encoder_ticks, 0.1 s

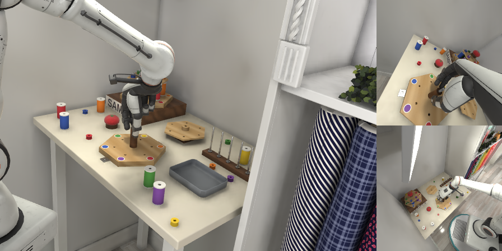R joints 30 4 116 26 65 -117, 527 -115 86, 2 -1 -100, 72 70 0, 33, tips 21 39 177, 33 94 177, 9 94 178, -14 57 94, -31 55 84. Torso joints 422. Camera -412 -619 587, 86 30 -41, 37 -92 12
2388,2099,3369,2348,2792,719,33,21,39,177,33,94,177,9,94,178,-14,57,94,-31,55,84,422

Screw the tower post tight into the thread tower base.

2382,2202,3242,2207,3017,465,33,21,39,177,34,93,177,9,94,178,-14,57,94,-30,56,84,422
